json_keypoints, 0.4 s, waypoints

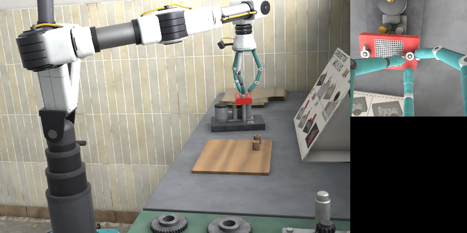R 666 153 130, 0 1 -100, 46 89 1, 19, tips 0 -13 198, 21 5 199, -12 7 198. Base. Camera 555 -1408 468, -10 96 -26, 99 8 -7
{"arm": {"points": [666.3, 152.0, 250.4, 657.4, 135.5, 130.2, 675.5, 170.4, 130.5], "thumb": [0.0, -13.1, 197.8], "index": [21.1, 4.9, 199.5], "middle": [-11.7, 6.7, 197.8]}, "base": [0.0, 0.0, 0.000]}

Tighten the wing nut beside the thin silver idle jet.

{"arm": {"points": [664.3, 153.7, 250.4, 657.0, 137.8, 130.2, 671.6, 171.8, 130.5], "thumb": [0.0, -17.0, 198.5], "index": [12.8, 6.9, 198.4], "middle": [-13.0, 7.7, 198.2]}, "base": [-0.1, 0.2, 0.000]}
